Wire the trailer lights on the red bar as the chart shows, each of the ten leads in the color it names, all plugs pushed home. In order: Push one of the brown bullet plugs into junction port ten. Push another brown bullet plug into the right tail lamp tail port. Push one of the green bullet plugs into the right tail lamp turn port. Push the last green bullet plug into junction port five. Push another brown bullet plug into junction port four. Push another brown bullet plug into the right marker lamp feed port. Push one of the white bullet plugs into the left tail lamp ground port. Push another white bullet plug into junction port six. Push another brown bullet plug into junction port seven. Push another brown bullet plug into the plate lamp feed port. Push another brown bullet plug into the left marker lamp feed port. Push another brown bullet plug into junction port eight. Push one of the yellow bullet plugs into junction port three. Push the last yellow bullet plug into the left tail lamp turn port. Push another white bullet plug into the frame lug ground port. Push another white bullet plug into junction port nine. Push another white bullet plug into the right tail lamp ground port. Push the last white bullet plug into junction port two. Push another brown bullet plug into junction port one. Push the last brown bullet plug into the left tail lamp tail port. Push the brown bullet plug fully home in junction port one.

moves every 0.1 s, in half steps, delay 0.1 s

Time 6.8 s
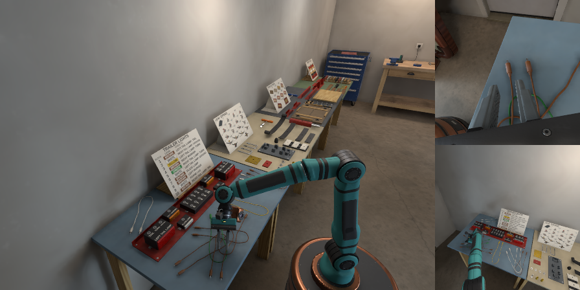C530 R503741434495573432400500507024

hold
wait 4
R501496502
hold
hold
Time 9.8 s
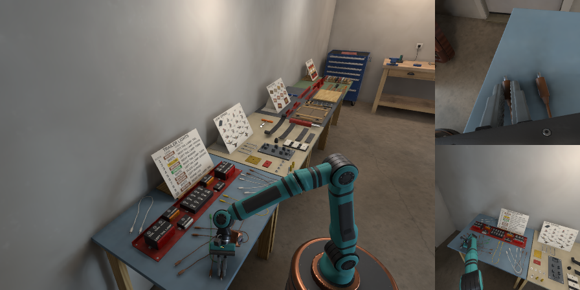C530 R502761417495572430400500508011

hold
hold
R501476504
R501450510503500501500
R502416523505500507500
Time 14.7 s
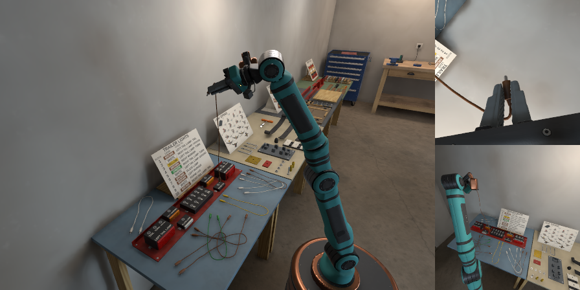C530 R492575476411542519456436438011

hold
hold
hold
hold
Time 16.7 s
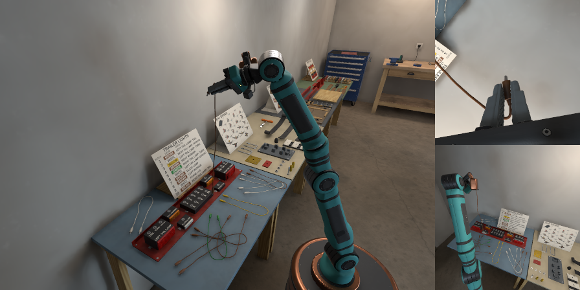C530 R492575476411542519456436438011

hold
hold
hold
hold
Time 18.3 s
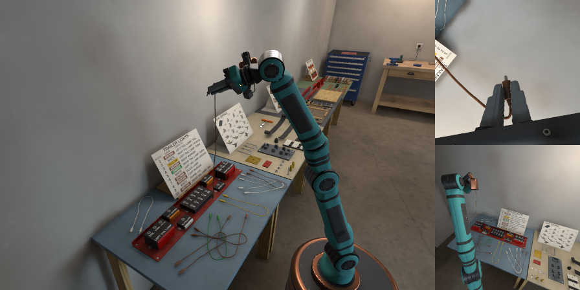C530 R492575476411542519456436438011

hold
hold
hold
hold
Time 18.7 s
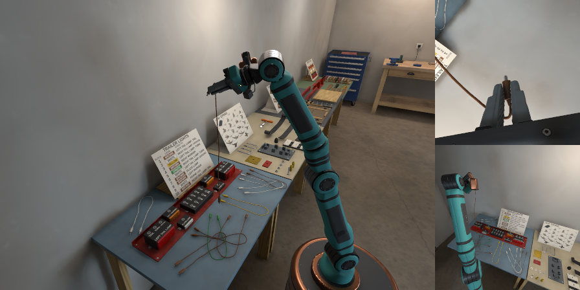C530 R492575476411542519456436438011

hold
hold
hold
hold
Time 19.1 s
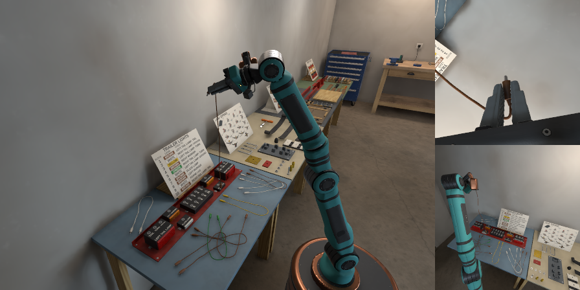C530 R492575476411542519456436438011

hold
hold
hold
hold
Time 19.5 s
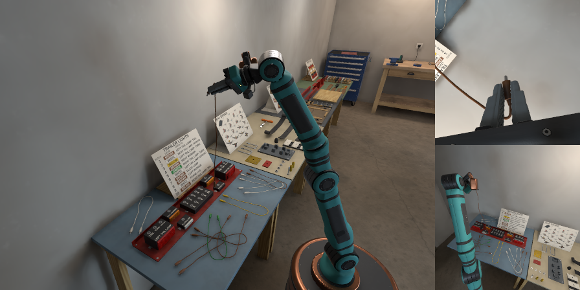C530 R492575476411542519456436438011

hold
hold
hold
hold
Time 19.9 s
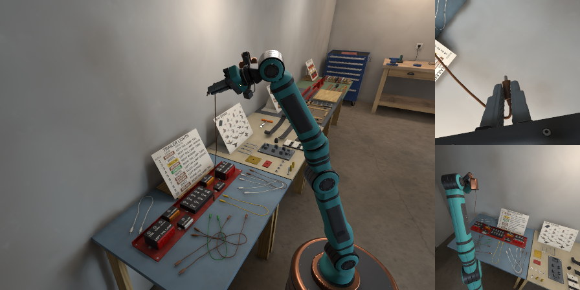C530 R492575476411542519456436438011

hold
hold
hold
hold
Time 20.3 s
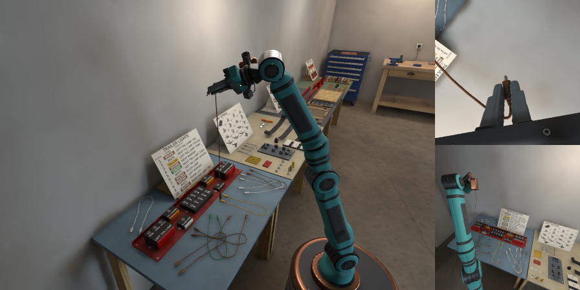C530 R492575476411542519456436438011

hold
hold
hold
hold
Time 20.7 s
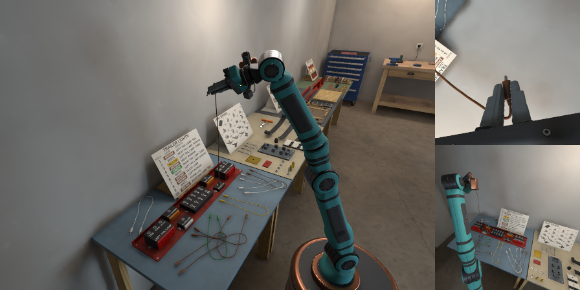C530 R492575476411542519456436438011

hold
hold
hold
hold
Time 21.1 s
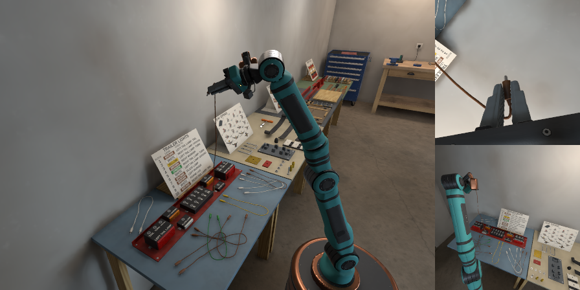C530 R492575476411542519456436438011

hold
hold
hold
hold
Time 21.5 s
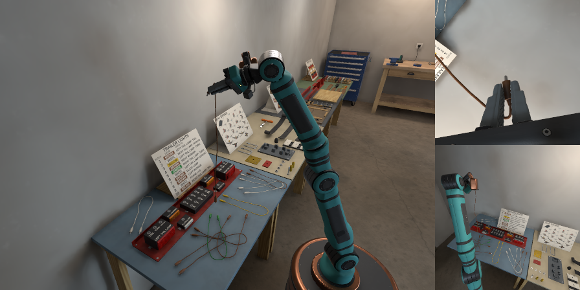C530 R492575476411542519456436438011

hold
hold
hold
hold
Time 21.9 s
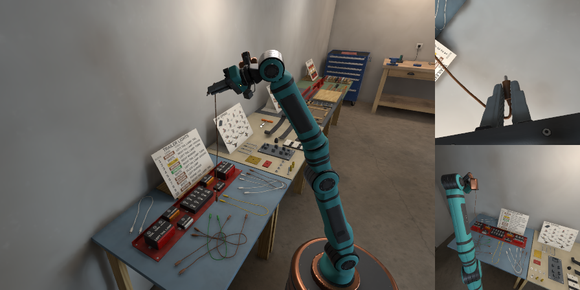C530 R492575476411542519456436438011

hold
hold
hold
hold
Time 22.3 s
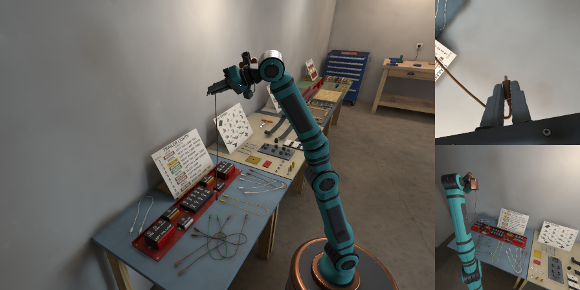C530 R492575476411542519456436438011

hold
hold
hold
hold
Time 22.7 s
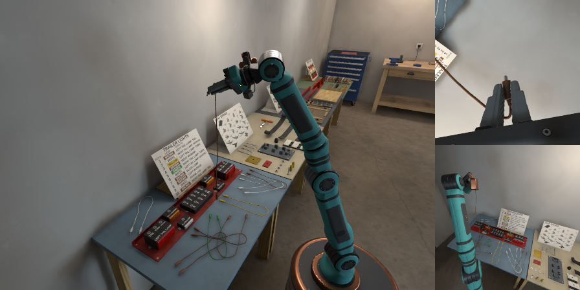C530 R492575476411542519456436438011

hold
hold
hold
hold
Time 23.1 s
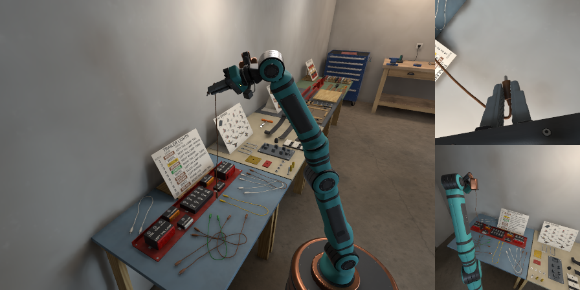C530 R492575476411542519456436438011

hold
hold
hold
hold
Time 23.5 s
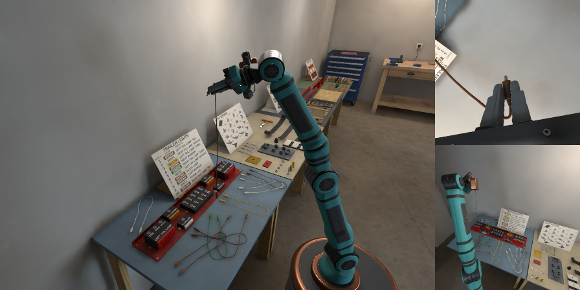C530 R492575476411542519456436438011

hold
hold
hold
hold
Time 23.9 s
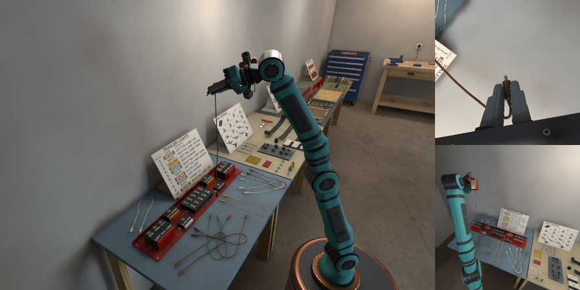C530 R492575476411542519456436438011

hold
hold
hold
hold
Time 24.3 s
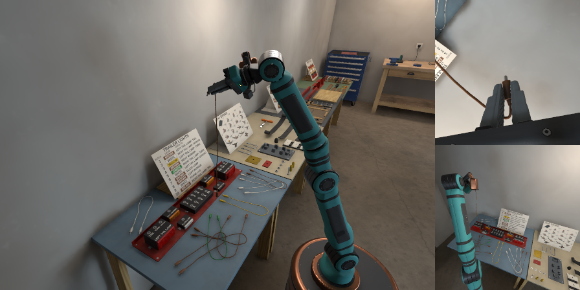C530 R492575476411542519456436438011

hold
hold
hold
hold
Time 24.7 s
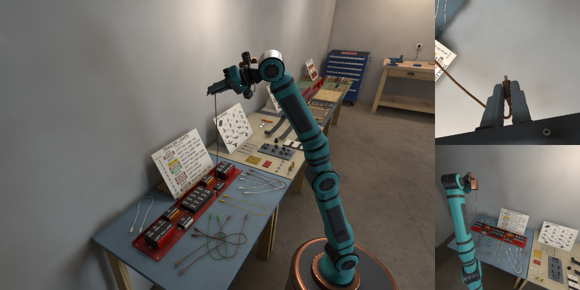C530 R492575476411542519456436438011

hold
hold
hold
hold
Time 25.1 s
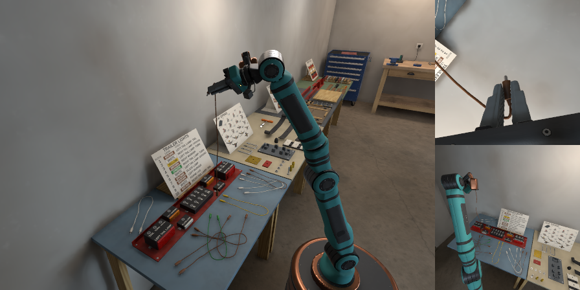C530 R492575476411542519456436438011

hold
hold
hold
hold
hold
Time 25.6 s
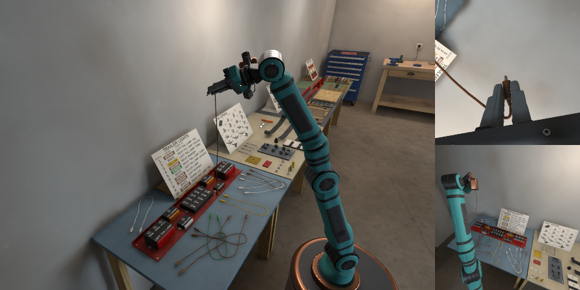C530 R492575476411542519456436438011

hold
hold
hold
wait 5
R500500470
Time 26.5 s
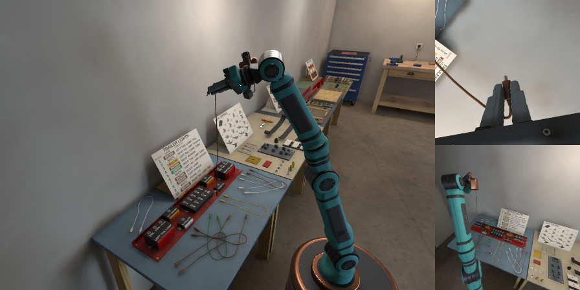C530 R492575476411542519456436438011

R495506438
R489514405
R486524391
R487534385
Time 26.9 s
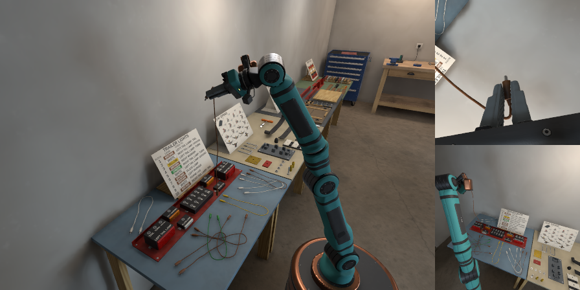C530 R490577464411542519456436438011

R488548385
R490560384
R488574387
R484588385
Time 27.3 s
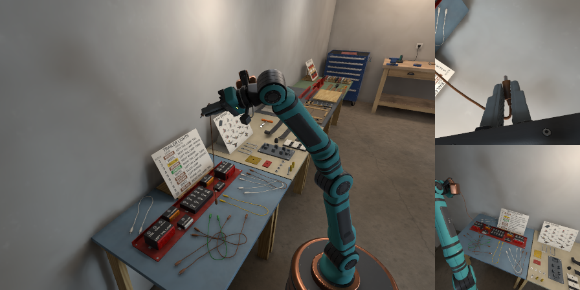C530 R488586444411542520456436438011

R484600385
R486612385
R488620389
R489618397
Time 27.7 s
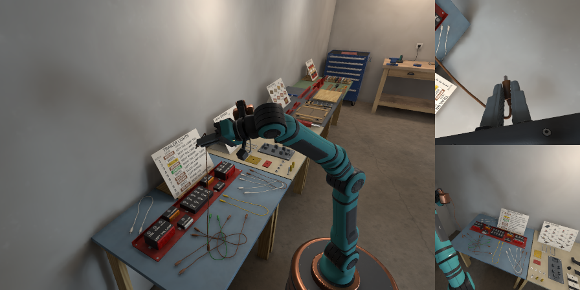C530 R484605422411542520456435438011

R491606416500498498500
R492592475
R495584539502500496500
R498582595504500496500
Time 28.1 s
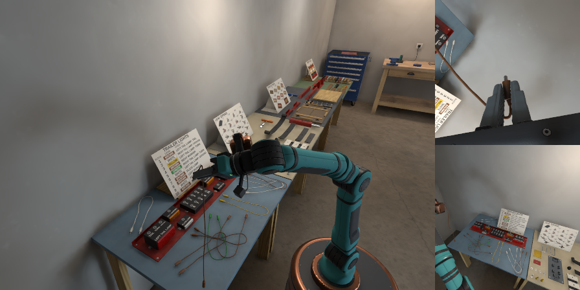C530 R482624410411542520456436437011

R500586614507500493500
R498594619509500491500
R498596619511500489500
R497598621511500487500
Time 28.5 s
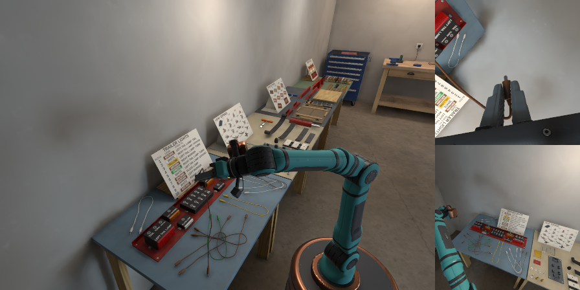C530 R481640430413544521454440434011

R498596623513500487500
R500596623513500487500
R503596620513500487500
R508594620512498485500
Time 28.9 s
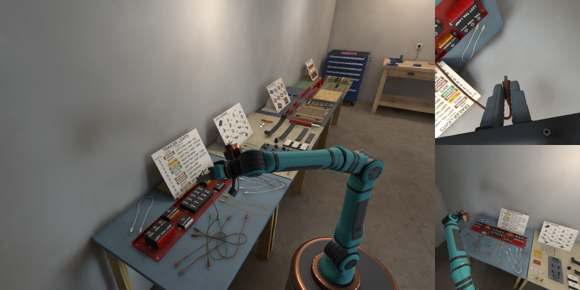C530 R480658451416549524450449430011

R513594621514498484500
R518590623514498484500
R522590622514498484500
R523590622514498484500
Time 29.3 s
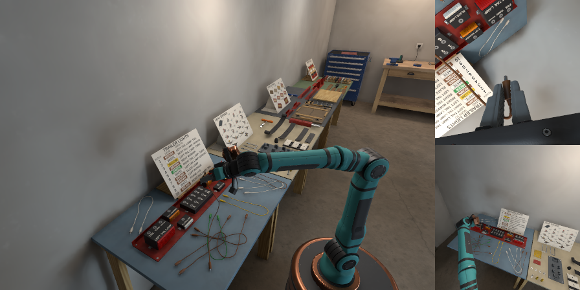C530 R482675473421555527447460425011

R526590621514498484500
R527588621514498484500
R528588621514498484500
R525590621514498485500
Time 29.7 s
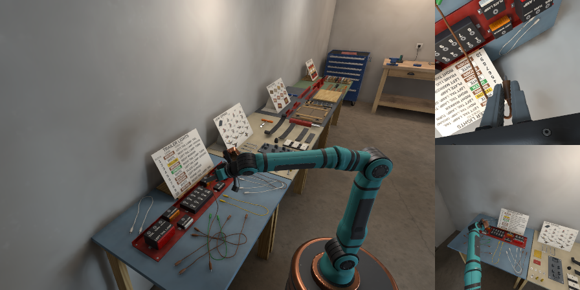C530 R486692494426560530445471421011

R527590623514498485500
R526590621513498485500
R527588621513498485500
R526590619511498485500
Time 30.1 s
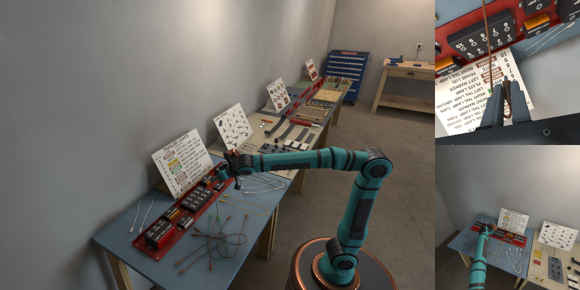C530 R490708516431564533445483418011

R525594615511498485500
R512604600509498487500
R498614581509498487500
R477612560508498490500
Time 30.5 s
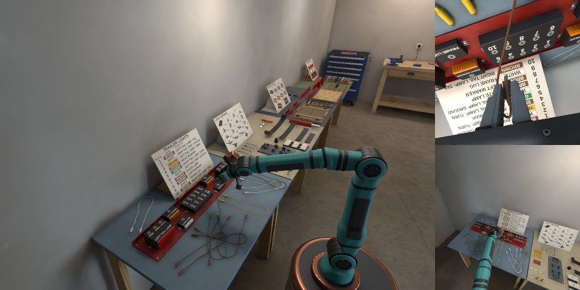C530 R493726536436568536445492417011

R459602545506498492500
R448578536505498494500
R447556533
R454530529
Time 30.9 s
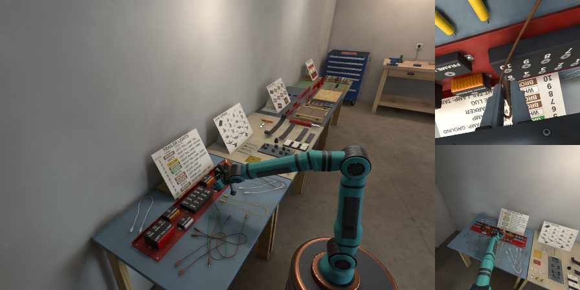C530 R486744544439570537446498416011

R465512521
R479500513
hold
hold
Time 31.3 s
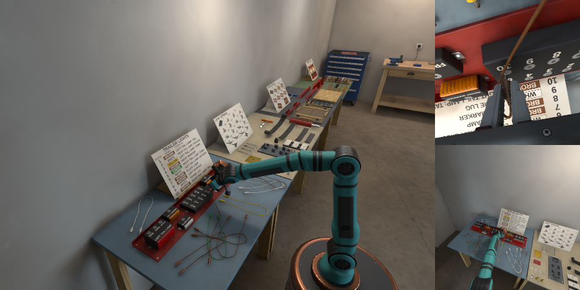C530 R480747548439570538446498416011

hold
hold
hold
hold
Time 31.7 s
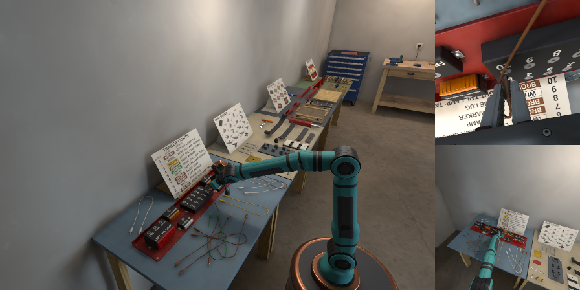C530 R480747548439569538446498416011

R501496497
hold
hold
R501500496503496497500
R501504496505494496500
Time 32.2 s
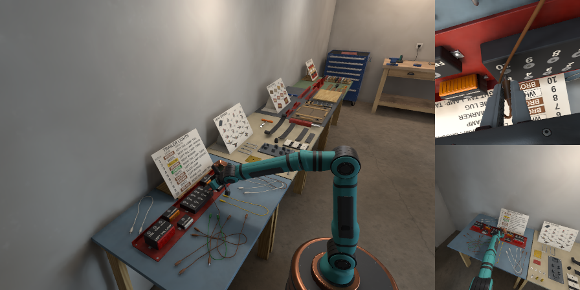C530 R480747548439570538446498416011

R501506496
R501508498
R501510498
R501512498
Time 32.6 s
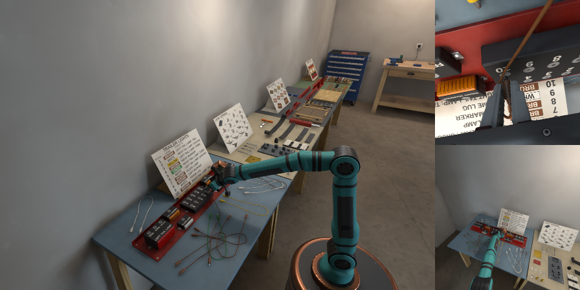C530 R479748548439570537449501414011

R503516497
R501518497
R501520497
R501520497
